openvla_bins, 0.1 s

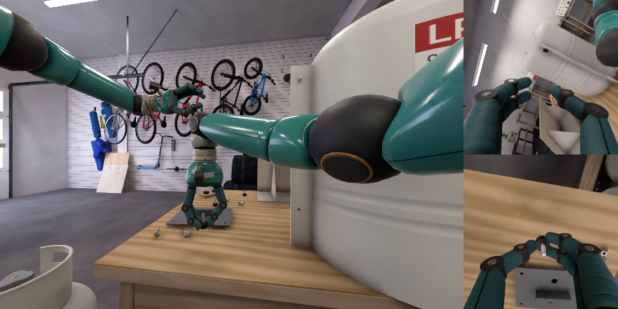R -66 163 382, 0 100 0, -100 0 -7, 10, tips 0 -14 145, 12 15 146, -12 13 146. L -108 -180 508, 98 -1 -21, -7 93 -36, 28, tips 0 23 146, 12 -22 147, -12 -22 146. Base. Head 16 0. Camera 846, 0 -100 0

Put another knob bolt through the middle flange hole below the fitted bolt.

128 128 128 128 128 128 0 128 128 128 128 128 128 128 128 128 128 128 128 128 128 128 55 128 128 128 128 128 128 128 128 128 127 128 127 128 128
